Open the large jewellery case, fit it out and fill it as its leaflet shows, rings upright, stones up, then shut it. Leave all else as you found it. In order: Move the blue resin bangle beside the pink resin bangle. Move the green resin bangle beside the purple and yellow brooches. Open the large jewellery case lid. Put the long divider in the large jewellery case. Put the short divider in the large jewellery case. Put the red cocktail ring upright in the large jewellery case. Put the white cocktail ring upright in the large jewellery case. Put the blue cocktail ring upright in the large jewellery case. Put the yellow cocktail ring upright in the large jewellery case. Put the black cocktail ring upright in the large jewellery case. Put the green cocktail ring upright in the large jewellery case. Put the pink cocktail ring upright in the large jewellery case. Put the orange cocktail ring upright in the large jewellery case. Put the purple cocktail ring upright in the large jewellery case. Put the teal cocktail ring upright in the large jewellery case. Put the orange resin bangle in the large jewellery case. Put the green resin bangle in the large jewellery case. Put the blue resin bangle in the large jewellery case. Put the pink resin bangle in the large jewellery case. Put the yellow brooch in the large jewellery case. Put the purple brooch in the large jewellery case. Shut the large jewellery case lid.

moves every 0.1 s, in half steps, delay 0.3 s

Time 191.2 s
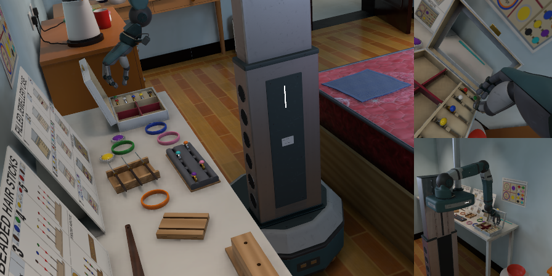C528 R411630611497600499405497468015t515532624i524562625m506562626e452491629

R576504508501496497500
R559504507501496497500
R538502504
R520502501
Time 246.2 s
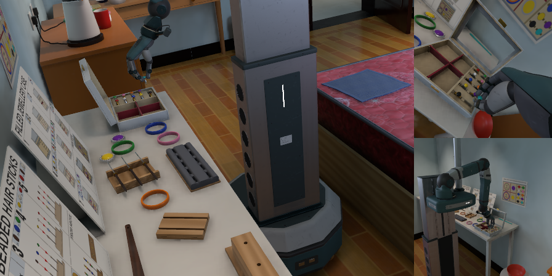C528 R429630620506600503406507467008t515536624i524559625m507558625e452487632

hold
R503520497t501503499i500498499
R503538497
R503538497
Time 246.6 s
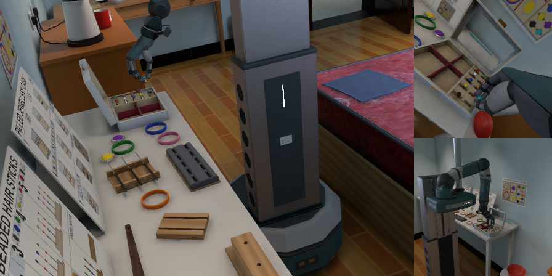C528 R429630620506600502406507467008t515536624i524559625m507558625e452487632

R502530499
R505522502
R505516502t500502500
hold
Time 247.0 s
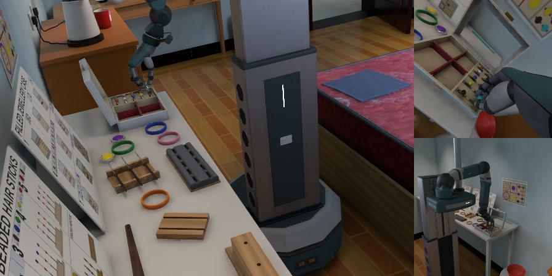C528 R429637619507600502406507467007t515536624i524558625m507558625e451493631

R500502500
R500500500
Rt500503499
hold
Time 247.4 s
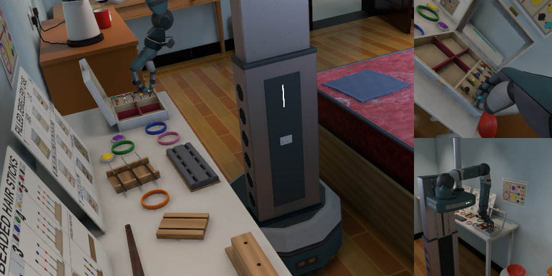C528 R430640619506600502406507467007t515536624i524558625m507558625e450497630

Rt500501500i500499500
Rt500499500i500501500m500501500
Rt500497500i500503500m500503500
hold
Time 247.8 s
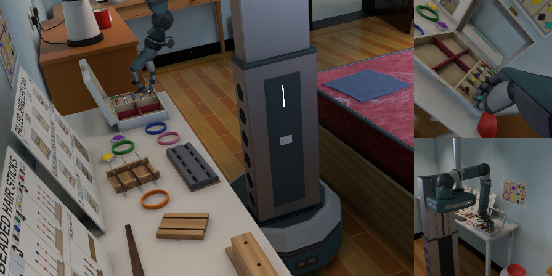C528 R430640619506600502406507467007t515536624i524558625m507558625e450497630

hold
Ri500501500
Ri500499500
Ri500499500m500502500
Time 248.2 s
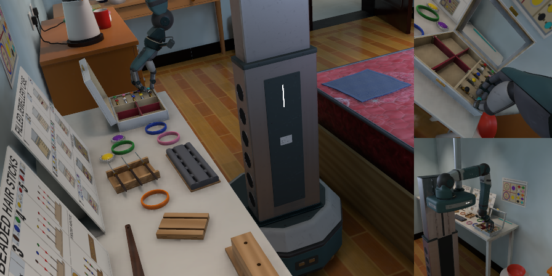C528 R430640619506600502406507467012t515534624i524560625m507560624e450497630

R500492500
R500482500m500502501
R502466499t500499500i500501500m500500501
R502456499
R500458500
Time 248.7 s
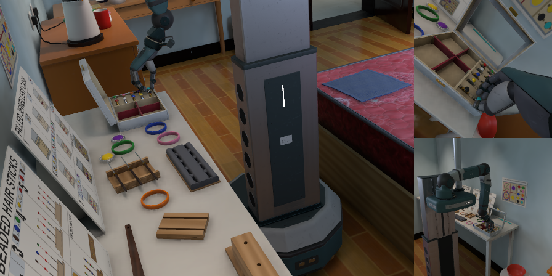C528 R430639619506600502406507467012t515533624i524560625m507561624e450497630

R500466500
R500480500i500501500
hold
hold
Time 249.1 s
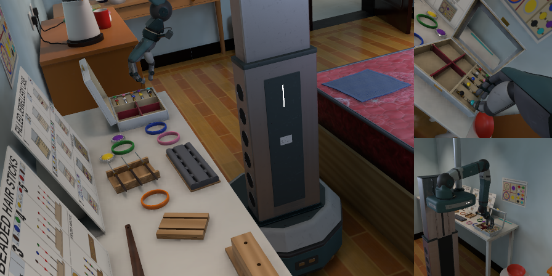C528 R430631619506600502406507467014t515533624i524561625m507562625e452488631

hold
Rt500498501i500502501
Rt500489502i499513503m499493494
Rt499474503i498529503m498482476
Rt500463500i496536500m499482460
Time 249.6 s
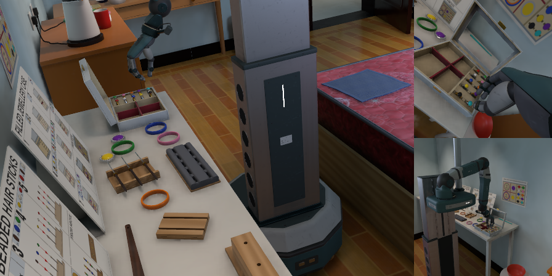C528 R430629619506600502406507467014t515533624i524562625m507561625e452486631

Rt500466497i493531496m500490461
Rt501478496m501499473
Ri495508497m501501487
hold
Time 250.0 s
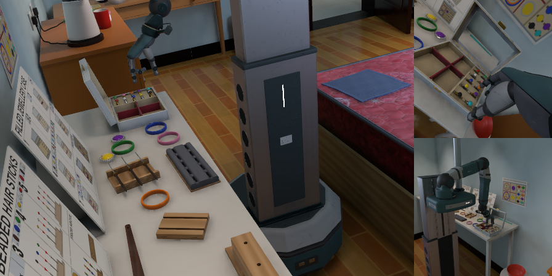C528 R430629619506600502406507467050t515503627i521593628m505542594e452486631

hold
hold
hold
R500496500t500514501i500484502
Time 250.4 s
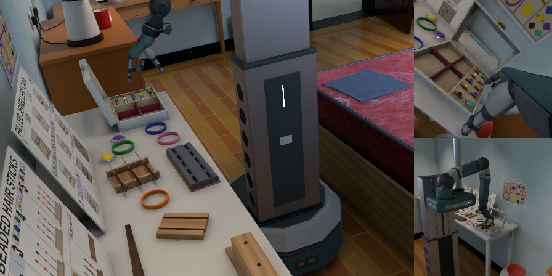C528 R430629619506600502406507467072t515488623i515606624m506543575e452486631

R500492500t500516502i500482502
Rt500515501i500484501
Rt500511500i500488500
Rt500511500i500488500
Rt500512500i500488500
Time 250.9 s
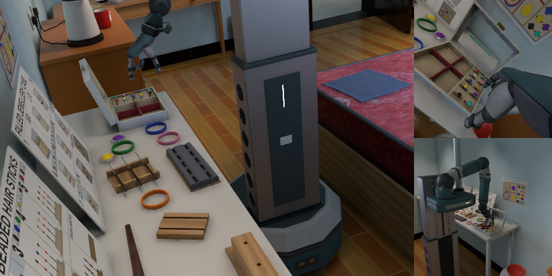C528 R430628619506600502406507467051t516500625i515590626m506543575e453485631

Rt500511500i500488500
Rt500509500i500488500 B499500500
Rt500509500i500488500 B494500500
Rt500509500i500494500 B486500500
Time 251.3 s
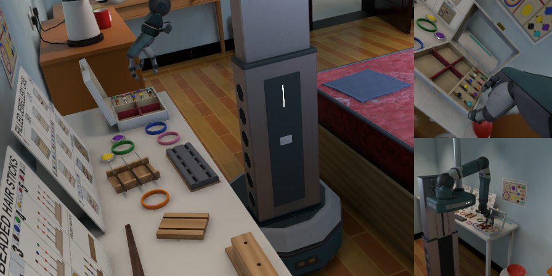C528 R430628619506600502406507467032t515513625i515577626m506543575e453485631

Rt500511500i500495500 B478500501
Rt500506498i501492498m500500499 B470500501
Rt500502500i500497500m500501500 B462500501
Rt500507498i501493498m500500499 B456500502
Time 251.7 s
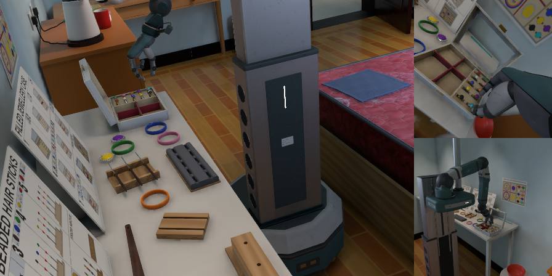C528 R431628616507600502406507467015t515524625i515565626m506543574e454485629

Rt501518495i502484494m500500497 B450500502
Rt500501500i499500500m500500501 B444500502
Rt500504499i500497499m500500499 B439500502
Rt499493502i498511503m500500502 B435500502
